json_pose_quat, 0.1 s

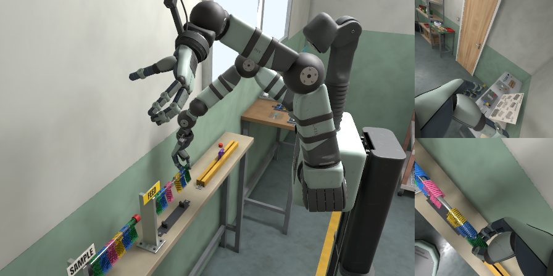R 518 -151 1018, -47 15 -87, 84 -23 -49, 15, tips 12 27 104, 19 54 106, 5 55 105, -8 35 47. L 440 421 1549, 79 44 -43, 60 -71 36, 81, tips 13 10 103, 18 -89 104, 3 -89 105, -11 -90 102. Base. Camera 226 963 1774, 16 -86 -48, -98 -19 1
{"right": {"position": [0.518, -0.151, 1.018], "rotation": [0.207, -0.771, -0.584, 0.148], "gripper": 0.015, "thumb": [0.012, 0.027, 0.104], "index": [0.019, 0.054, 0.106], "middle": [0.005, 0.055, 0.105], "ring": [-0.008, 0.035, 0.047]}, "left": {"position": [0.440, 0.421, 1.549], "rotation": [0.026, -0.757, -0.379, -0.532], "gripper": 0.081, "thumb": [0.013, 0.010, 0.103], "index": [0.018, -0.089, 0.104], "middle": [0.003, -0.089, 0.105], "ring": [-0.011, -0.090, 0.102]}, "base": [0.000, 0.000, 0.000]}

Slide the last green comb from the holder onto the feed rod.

{"right": {"position": [0.520, -0.145, 1.017], "gripper": 0.000, "thumb": [0.014, 0.035, 0.101], "index": [0.019, 0.049, 0.104], "middle": [0.005, 0.050, 0.103], "ring": [-0.008, 0.035, 0.048]}, "left": {"position": [0.441, 0.421, 1.549], "rotation": [0.027, -0.757, -0.378, -0.532]}}
